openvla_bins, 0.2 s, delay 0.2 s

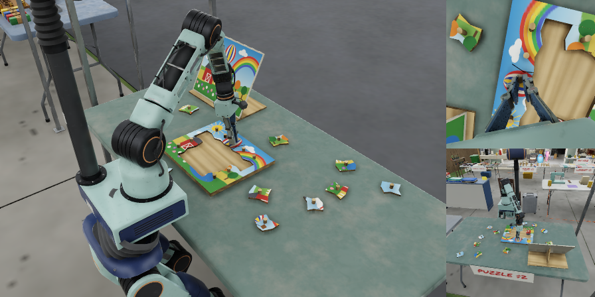R 40 -40 1691, 16 83 54, -43 55 -72, 12. Base. Camera 1019, -3 -80 -59

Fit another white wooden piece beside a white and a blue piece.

128 127 128 128 128 128 0 128 128 128
